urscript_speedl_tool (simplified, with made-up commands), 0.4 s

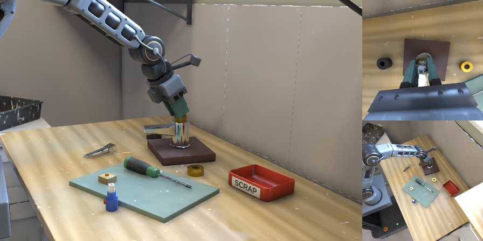R 0 269 1164, 43 86 27, 54 0 -84, 22. Camera 1244, 1 25 97, 100 -2 0

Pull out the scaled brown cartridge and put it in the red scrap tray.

speedl(in_tool([0.001, 0.001, -0.006, 0.06, -0.28, -0.10]), a=5)
rq_move(220)
